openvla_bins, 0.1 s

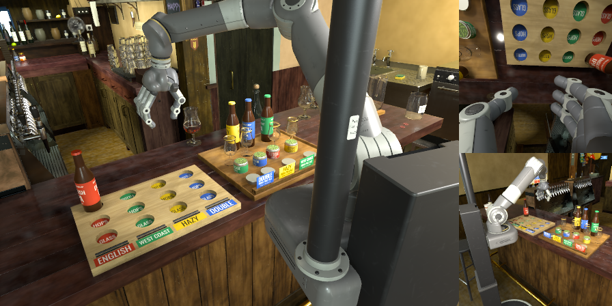R -235 -128 1034, -12 83 55, -82 23 -52, 68, tips 0 -47 176, 30 44 178, 0 44 178, -30 44 178. Base. Camera 622, -4 -89 -46

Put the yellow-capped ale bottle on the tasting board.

141 120 140 127 140 133 113 128 128 128 128 128 128 128 128 128 128 128 128 128 128 128
